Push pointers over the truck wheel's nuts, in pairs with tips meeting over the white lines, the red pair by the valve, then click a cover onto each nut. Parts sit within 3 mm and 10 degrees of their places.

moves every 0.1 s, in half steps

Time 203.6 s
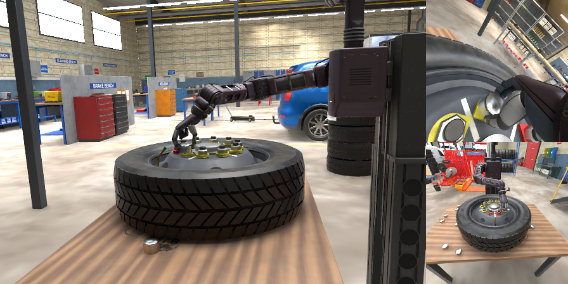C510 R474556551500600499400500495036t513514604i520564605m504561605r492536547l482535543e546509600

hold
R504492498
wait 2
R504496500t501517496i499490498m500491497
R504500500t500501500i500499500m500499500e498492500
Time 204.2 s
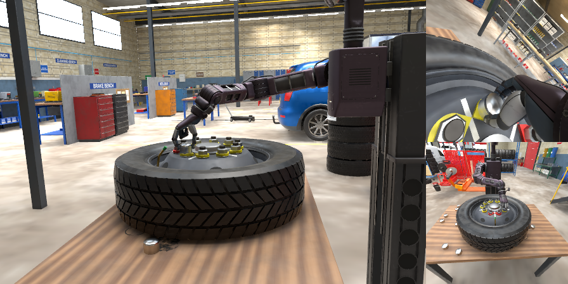C510 R474556551500600499400500495037t513514604i520564606m504562605r492536547l482535543e546509601

Rt500498500i500502500m500502500e498494498
Rt500496500i500504500m500504500
R502500498t500490500i500510500m500510500r500500501l500500501
Rt500492500i500510500m501510500r500500503l501498502
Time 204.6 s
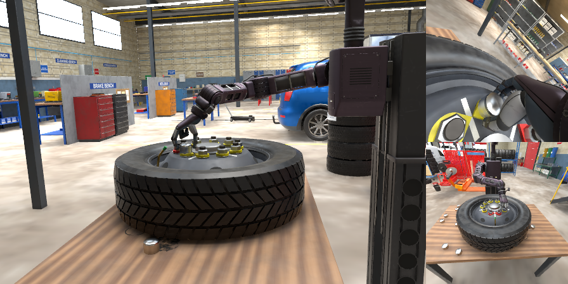C510 R474556551500600499400500495052t513507605i520572606m504570606r492536548l482535543e546508601

Rt499496500i500503500m501506500r500499504l500499503
Rt499501500m501501500r500498506l501498504
Rl500499505
R502492498
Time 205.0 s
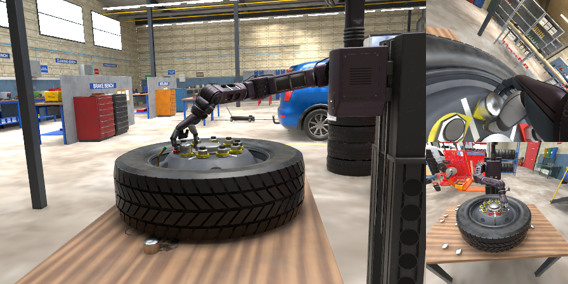C510 R474556551500600499400500495055t513506605i520573606m505573606r492534554l482533549e546508600

R502476498r500500502
R510466512500502500500
R526466534
R545474560500502500500
